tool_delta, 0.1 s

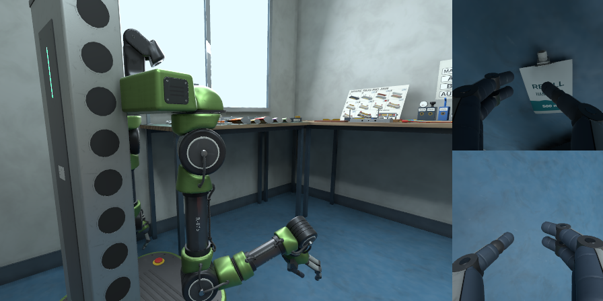R 298 576 756, 53 82 21, 79 -39 -48, 38, tips 0 -28 145, 12 27 147, -12 27 147. L -520 746 1231, -14 98 -12, 98 11 -19, 38, tips 0 28 145, 12 -27 147, -12 -27 146. Base. Camera 864, 0 15 99, 100 1 0

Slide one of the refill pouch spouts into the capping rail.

R500500501500500500501t500500500i500499500m500499500 L504502508500499500501t500500500i500500500m500500500 B500500500
